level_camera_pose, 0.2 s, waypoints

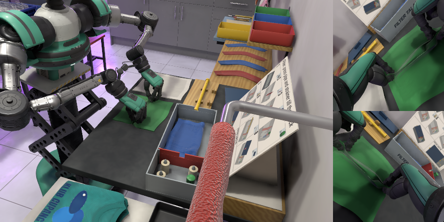R -90 645 867, 1 100 1, 99 -1 -13, 4, tips 16 28 124, 23 46 124, 5 48 125, -10 43 56, -22 42 51. L -34 645 1030, 1 100 -1, -87 1 50, 1, tips 15 -32 125, 25 -46 124, 8 -50 126, -10 -43 56, -22 -42 51. Base. Camera 664, 3 57 82, 100 -4 0
R477661467501600501599499487004t500500500i500500500m500500500r500500500l500500500 L491661507501600499413501550001t500500500i500500500m500500500r500500500l500500500 B500500500

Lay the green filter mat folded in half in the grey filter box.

R477660466501600501599499487000t501521494i498493497m500491495l501499501 L491660508501600499414501550000t501478493i496507497m497510494
